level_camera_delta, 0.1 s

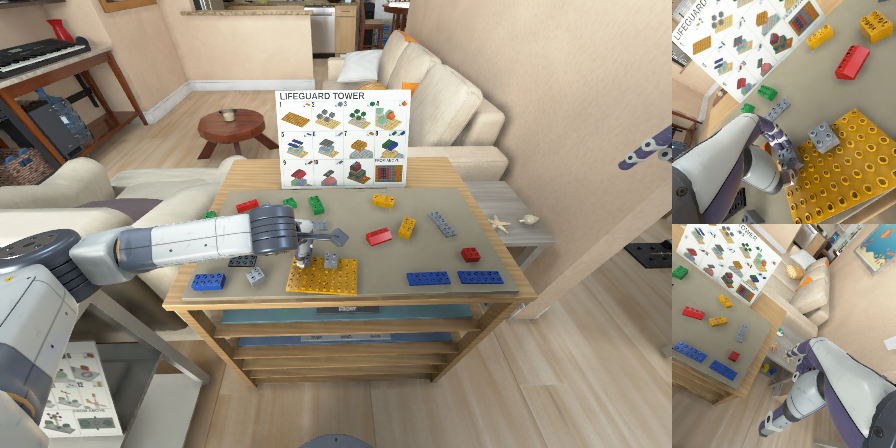R 421 192 259, 0 100 0, 0 0 100, 72, tips 15 -12 123, 15 105 124, 6 44 74, -10 40 66, -21 39 60. L -76 480 372, -1 100 0, -8 0 -100, 30, tips 15 -24 125, 24 -69 125, 7 -69 125, -10 -43 56, -22 -42 51. Base. Head 0 45. Camera 520, 0 71 71, 100 0 0

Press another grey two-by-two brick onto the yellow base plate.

R500500500500500500499t500500500i500500500m500500501r500500500l500500500 L500493500500500500513t500508500i500491500m500491500r500502504l501502503 B500500500
